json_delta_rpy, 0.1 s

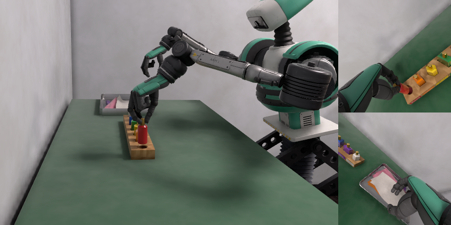R 543 -359 170, -1 0 -100, 98 20 -1, 32, tips 15 23 124, 23 70 125, 7 70 125, -10 40 66, -21 39 60. L 595 252 118, 2 2 -100, -100 -2 -2, 2, tips 16 -39 125, 24 -54 125, 6 -58 126, -10 -42 56, -22 -41 52. Base. Camera 618 1174 370, -10 -97 -24, -99 9 5

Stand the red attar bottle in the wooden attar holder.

{"left": {"position": {"x": 0.1, "y": 0.4, "z": -3.3}, "grip": 0.00}}
